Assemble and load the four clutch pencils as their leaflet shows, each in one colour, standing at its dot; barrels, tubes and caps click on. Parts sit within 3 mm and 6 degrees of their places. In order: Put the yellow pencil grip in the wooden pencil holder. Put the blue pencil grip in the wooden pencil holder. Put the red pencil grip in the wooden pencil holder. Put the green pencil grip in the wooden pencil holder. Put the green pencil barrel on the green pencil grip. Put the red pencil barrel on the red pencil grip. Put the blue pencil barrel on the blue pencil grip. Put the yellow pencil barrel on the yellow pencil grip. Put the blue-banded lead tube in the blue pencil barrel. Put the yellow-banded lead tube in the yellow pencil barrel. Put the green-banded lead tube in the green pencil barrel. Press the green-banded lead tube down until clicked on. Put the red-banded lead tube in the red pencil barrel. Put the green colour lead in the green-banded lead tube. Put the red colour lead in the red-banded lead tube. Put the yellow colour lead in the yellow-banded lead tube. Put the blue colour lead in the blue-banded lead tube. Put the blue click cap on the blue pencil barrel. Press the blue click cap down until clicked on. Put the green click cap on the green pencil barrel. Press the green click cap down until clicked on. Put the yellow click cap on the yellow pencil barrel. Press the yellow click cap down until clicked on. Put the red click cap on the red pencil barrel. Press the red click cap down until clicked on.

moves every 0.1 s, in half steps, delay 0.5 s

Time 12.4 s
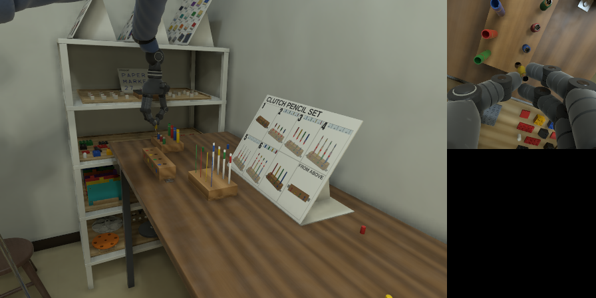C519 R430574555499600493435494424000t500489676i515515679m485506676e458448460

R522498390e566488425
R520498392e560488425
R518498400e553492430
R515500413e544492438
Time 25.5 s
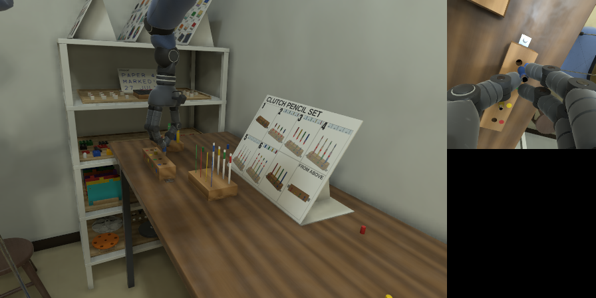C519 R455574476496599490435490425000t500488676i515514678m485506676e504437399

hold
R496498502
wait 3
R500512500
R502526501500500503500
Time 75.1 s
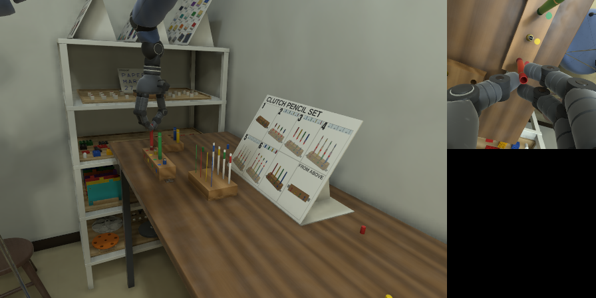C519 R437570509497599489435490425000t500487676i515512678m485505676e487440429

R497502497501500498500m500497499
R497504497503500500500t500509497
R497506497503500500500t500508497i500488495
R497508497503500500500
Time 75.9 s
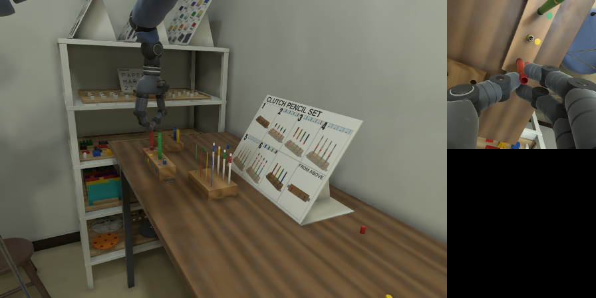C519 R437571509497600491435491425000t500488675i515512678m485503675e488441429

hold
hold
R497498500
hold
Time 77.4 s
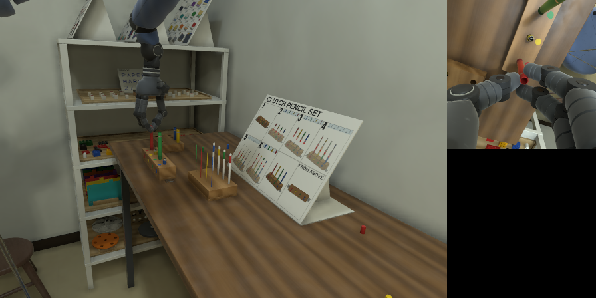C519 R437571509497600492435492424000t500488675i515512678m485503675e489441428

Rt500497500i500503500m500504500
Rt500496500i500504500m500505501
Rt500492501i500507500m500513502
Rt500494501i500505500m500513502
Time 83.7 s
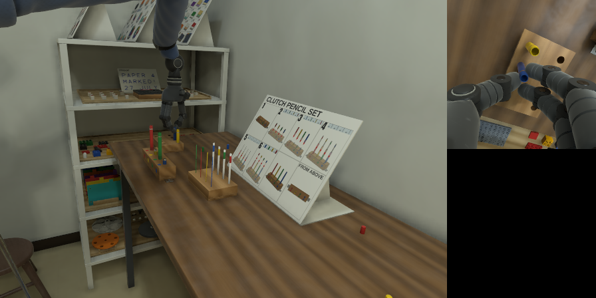C519 R451582552499600494435495424000t500489676i515514678m485506676e469455455

R499418476e500450479
R500420453e518448460
R502438423499500502500e540454440
R503458403
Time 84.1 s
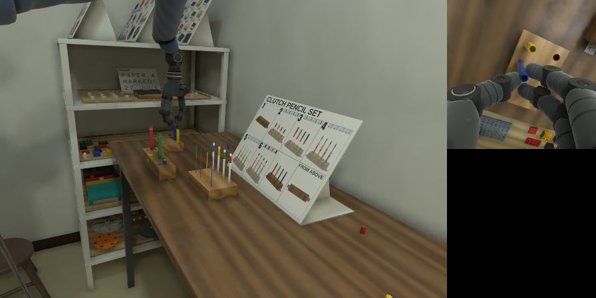C519 R451573552499600494435495424000t500489676i515514679m485506676e468449453

R505470395496500502500
R505474392
R502478392496500502500
R502476392e550478419
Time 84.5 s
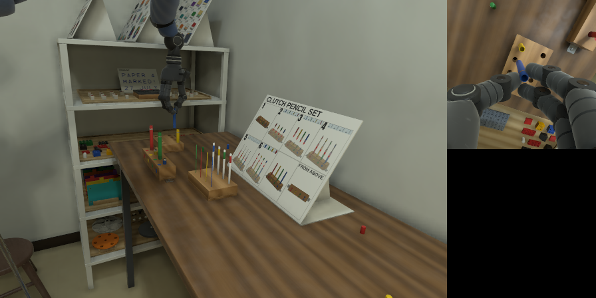C519 R451559545499600493435495424000t500489676i515514679m485506676e472437444

R502476392496500502500e545478418
R502476392e541480417
R502480392495500503500e539486416
R502484392e538490414
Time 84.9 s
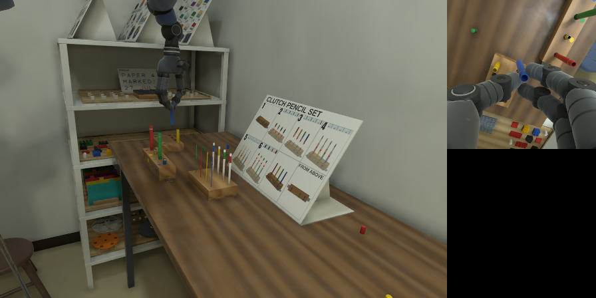C519 R452553523499600493435494424000t500489676i515514679m485506676e484431426

R501494402e533496426
R499506413e530504436
R500528435e526520462
R499548457e525532482
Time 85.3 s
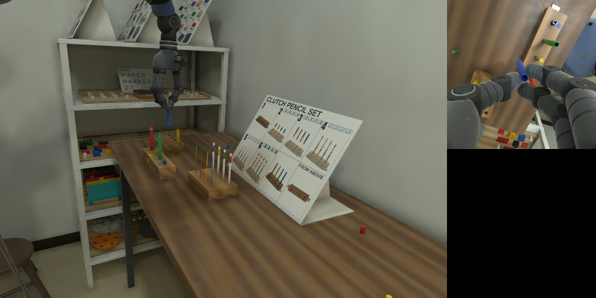C519 R454548500499600492435493424000t500489676i515514679m485506676e493426408

R498554480e520536501
R498546493e513530506
R498528496
R497512497
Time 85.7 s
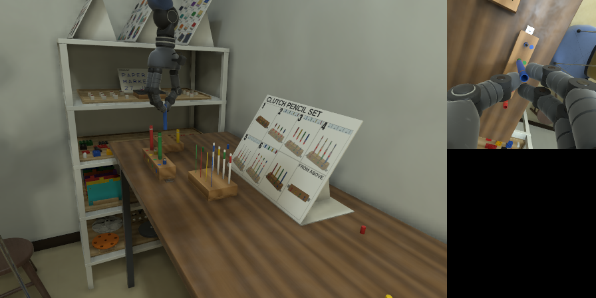C519 R454548481498600491435492424000t500489676i515514679m485506676e499426394

R496500499500500500500
Rt500505498i500490496
hold
R499498502
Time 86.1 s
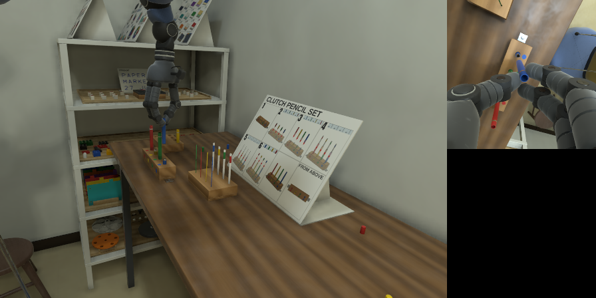C519 R455558476497599490435490425000t500489676i515514679m485506676e502431395

hold
hold
hold
R496498502
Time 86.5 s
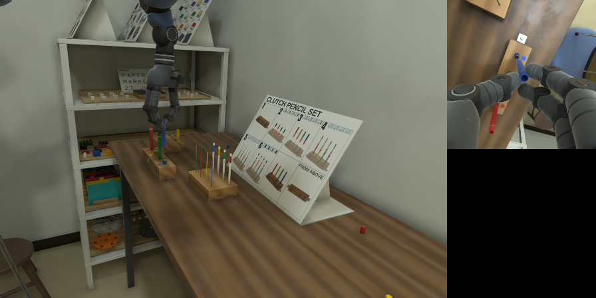C519 R455559476497599490435490425000t500489676i515514679m485506676e502431395

hold
hold
hold
R498512499
R500526497
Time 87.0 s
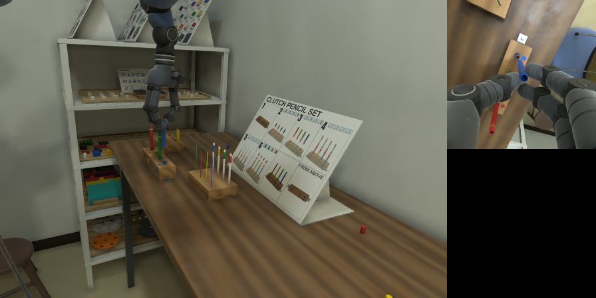C519 R455559476497599490435490425000t500489676i515514678m485506676e502432395

R501534498
R500532500
R499524502
R497516500
R497512500
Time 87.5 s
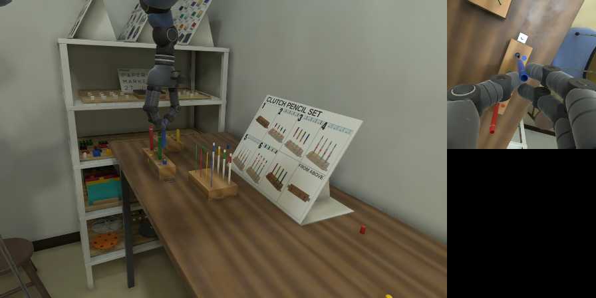C519 R455561476497599490435490425000t500489676i515514678m485506676e503433396

R497510500
R497508500
R497506500
hold
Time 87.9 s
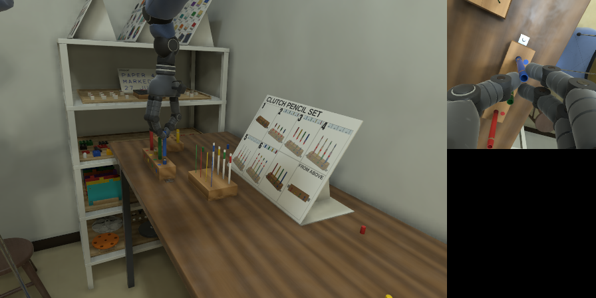C519 R455568476497599490435490425000t500489676i515514678m485506676e504437397

hold
hold
R498502499
R498504499
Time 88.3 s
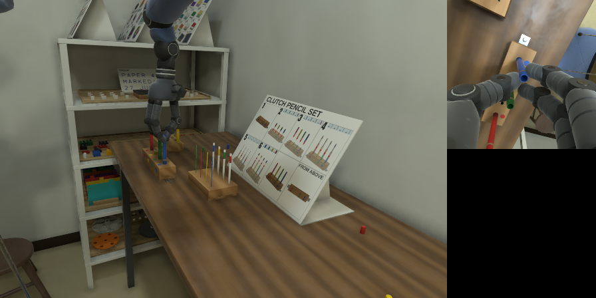C519 R455570476497599490435490425000t500489676i515514678m485506676e505439398

hold
hold
hold
Rt500507497i500488495m500498499
R496502499t500508497i500487495m500497499
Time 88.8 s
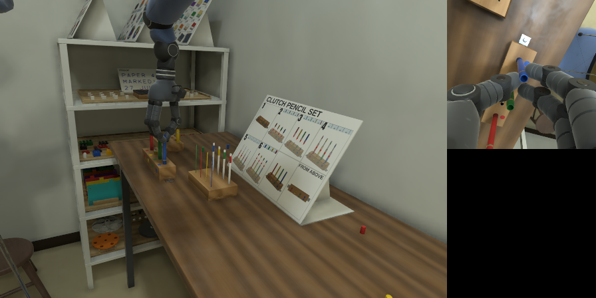C519 R455570476497599490435490425000t500489676i515514678m485506676e505439398

R496504499501500498500
R496506499m500498499
R496506499
R496508499501500498500
R496510499
R498510499
R498508499
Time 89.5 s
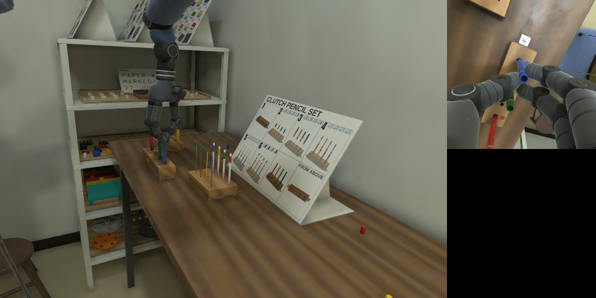C519 R455571476498600490435491425000t500489676i515513678m485504676e505439398

hold
R496506499
hold
R497498500
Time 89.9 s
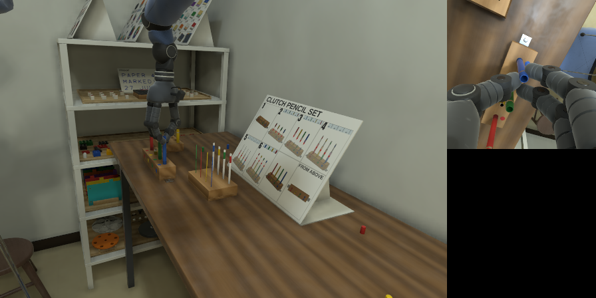C519 R455571476498600491435492425000t500489676i515513678m485504675e505440398

hold
hold
hold
hold
R497498500
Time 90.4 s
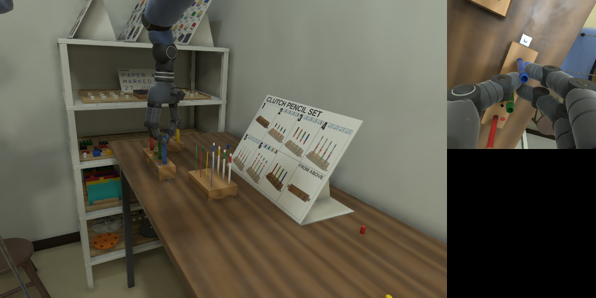C519 R455571476498600491435492425000t500489676i515513678m485504675e505440398

hold
hold
hold
R497498500
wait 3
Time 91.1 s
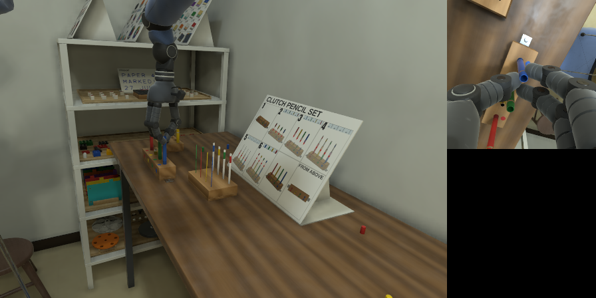C519 R455571476498600491435492425000t500489676i515513678m485504675e505440398

Rt500507497i500489495
Rt500503499i500495498
Rt500499500i500501500m500501500
Rt500498500i500502500m500502500
Rt500497500i500503500m500504500
Rt500496500i500503500m500505500
Rt500491500i500507500m500512502
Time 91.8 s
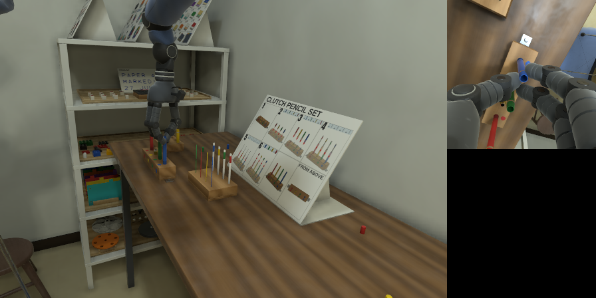C519 R455571476498600491435492424000t500489676i515514678m485504675e505440398

Rt500493500i500505500m500512502
Ri500502500m500510502
hold
Rm500503501
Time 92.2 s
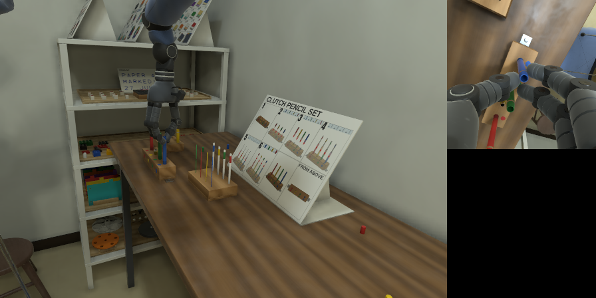C519 R455571476498600491435492424003t500486676i515517678m485506675e505440398

hold
hold
R496500499
R497504497
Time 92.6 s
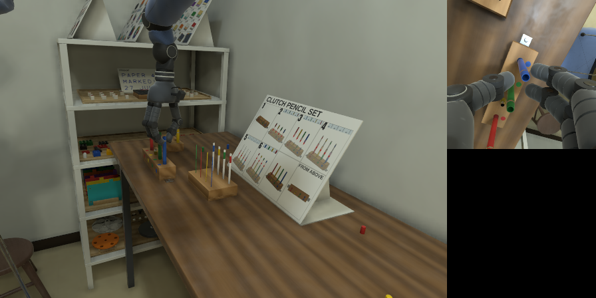C519 R455571476498600491435492424019t500479676i515521678m485518677e505440398

R497488497
R497466500
R495446512
R495442527
R498456553
R498478577e473492553
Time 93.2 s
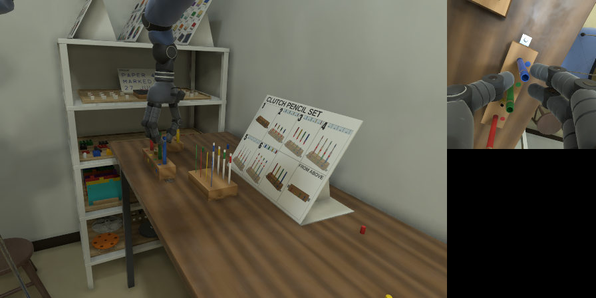C519 R455572476498600491435492424019t500479676i515521678m485520678e505440398

R497496597e467502574
R497502610501500498500e463508581
R499510614
R499516614
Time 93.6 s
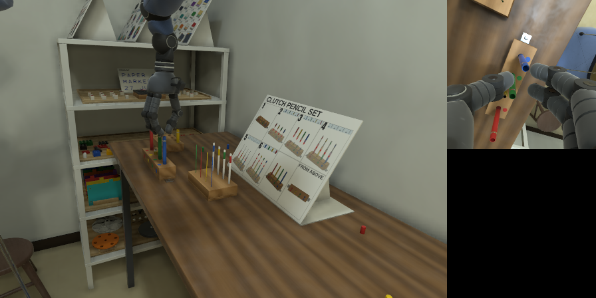C519 R455562480498600491435492424019t500479676i515521678m485520678e502434399

R497522612504500498500
R499524614
R498524605
R497524597e449530577
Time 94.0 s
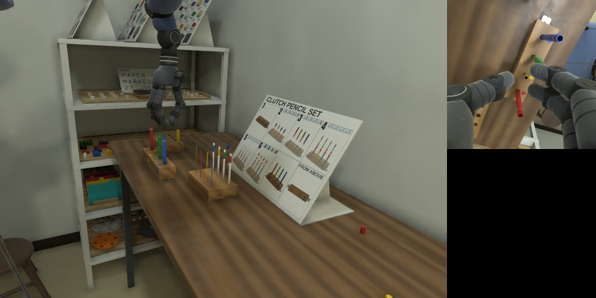C519 R455561501498600491435492425020t500479676i515521678m485520678e494435416

R497520581
R499516564
R499516548504500498500
R499520536
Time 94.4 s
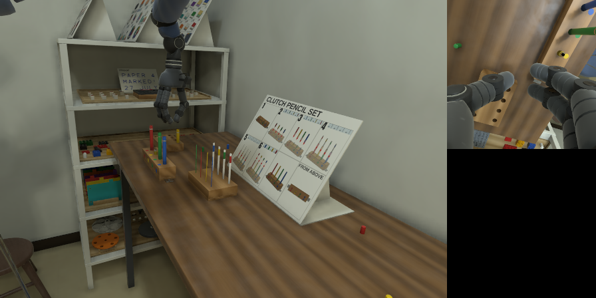C519 R455566524498600491435492425020t500479676i515521678m485520678e484442434

R499518520
R499512507
R497504500
hold
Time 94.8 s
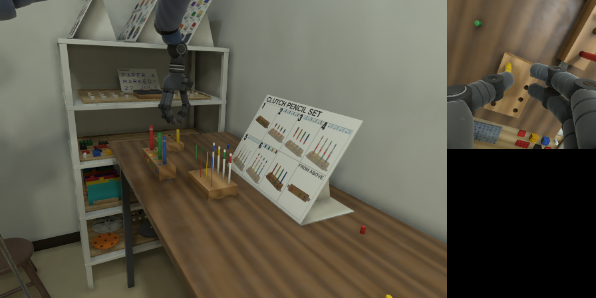C519 R455570540498600492435492425020t500478676i515521678m485520678e476447446

hold
hold
R497510500
R497522500
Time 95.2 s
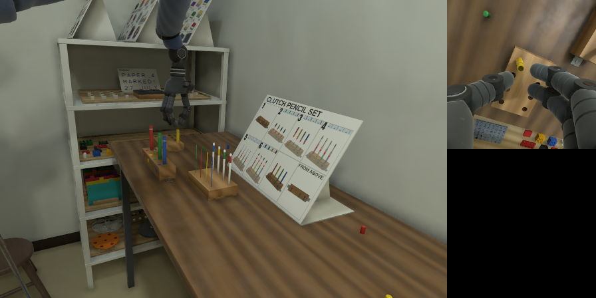C519 R455574544498600493435493424020t500479676i515521678m485520678e475449448

R497530500
R499530502
R498528499
R498522499
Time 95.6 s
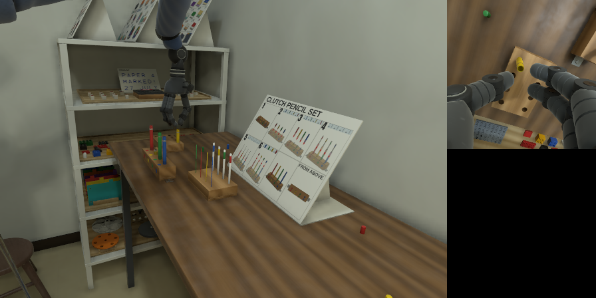C519 R455575544499600493435494424020t500479676i515521678m485520678e475450448

R498510499
hold
hold
Rt500503500i500495500m500496500
